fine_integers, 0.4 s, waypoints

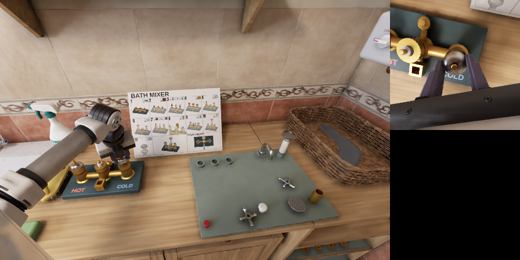R 511 490 1003, 15 24 -96, 85 -52 0, 34. Base. Head 28 37. Camera 247 41 1473, 70 37 -61, 47 -88 0
51077,49049,100323,-25990,-14636,-3734,3433,0,0,0,4867,6512

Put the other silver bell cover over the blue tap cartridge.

51081,49038,99216,-25991,-14635,-3727,13,-7,-7,-1,4857,6512
